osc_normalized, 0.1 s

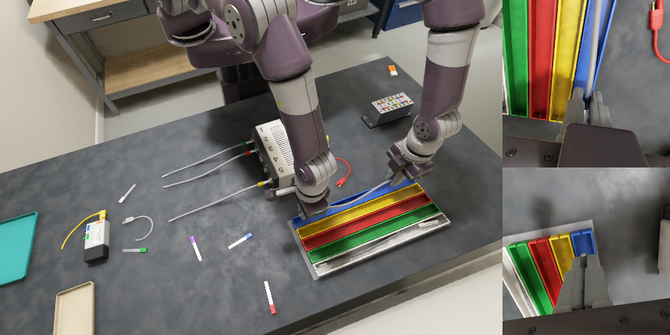R 514 -58 76, 0 0 -100, -100 0 0, 6. L 512 214 70, -1 0 -100, -100 -1 1, 10. Base. Camera 737 -226 715, -54 11 -84, 33 94 -9

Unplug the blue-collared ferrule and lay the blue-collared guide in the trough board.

[0.001, -0.003, 0.000, 0.000, 0.000, 0.000, 0.99, 0.000, 0.000, 0.000, 0.000, 0.000, 0.000, 1.00, 0.000, 0.000, 0.000]
